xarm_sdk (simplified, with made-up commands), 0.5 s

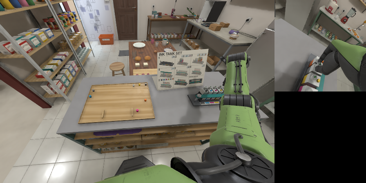R 448 -731 137, 0 0 -100, -20 -98 0, 4, tips 15 32 124, 16 59 126, 7 44 67, -10 41 59. Base. Camera 127 -17 584, 65 -14 -75, -21 -98 0
arm.set_servo_cartesian([448.3, -730.5, 136.5, 179.7, -0.1, -11.6])
arm.set_gripper_position(34)
arm.move_thumb(15.5, 32.4, 124.5)
arm.move_index(15.6, 58.9, 126.1)
arm.move_middle(6.6, 43.5, 67.5)
arm.move_ring(-10.0, 41.4, 59.5)
base.move(0.0, 0.0, 0.0)

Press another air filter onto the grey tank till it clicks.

arm.set_servo_cartesian([445.9, -730.1, 132.4, 176.9, -0.1, -11.6])
arm.set_gripper_position(0)
arm.move_thumb(16.3, 38.4, 122.4)
arm.move_index(16.1, 53.7, 124.7)
arm.move_middle(6.6, 43.5, 66.7)
arm.move_ring(-10.0, 41.3, 59.6)
